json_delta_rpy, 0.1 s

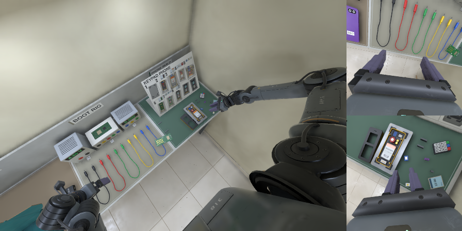R 356 -525 69, 42 33 -85, 59 -81 -2, 28. L 370 269 227, 12 -10 -99, 9 -99 11, 94. Base. Head -40 66. Camera 206 -38 890, 31 -26 -91, -64 -77 0

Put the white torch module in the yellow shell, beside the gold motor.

{"right": {"position": {"x": -5.7, "y": -6.2, "z": -4.1}, "rotation": {"roll": 0.7, "pitch": -1.2, "yaw": -2.8}}}
